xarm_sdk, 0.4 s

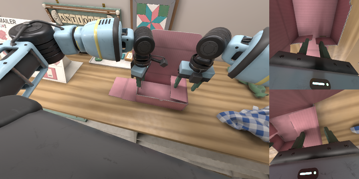R 528 -106 96, 1 1 -100, 8 -100 -1, 66. L 510 96 78, 2 0 -100, -99 12 -2, 35. Base. Head 18 54. Camera 186 22 467, 56 18 -81, 31 -95 0
right.set_servo_cartesian([528.1, -105.6, 96.0, -179.7, -0.5, 4.7])
right.set_gripper_position(510)
left.set_servo_cartesian([510.0, 95.9, 77.9, -179.1, -0.1, -97.2])
left.set_gripper_position(274)
base.move(0.0, 0.0, 0.0)
head.move(18.1, 54.2)

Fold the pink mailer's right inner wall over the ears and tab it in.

right.set_servo_cartesian([531.3, -103.0, 60.7, -181.0, -10.4, 4.9])
right.set_gripper_position(388)
left.set_servo_cartesian([510.3, 99.0, 59.7, -180.1, 0.2, -96.9])
left.set_gripper_position(292)
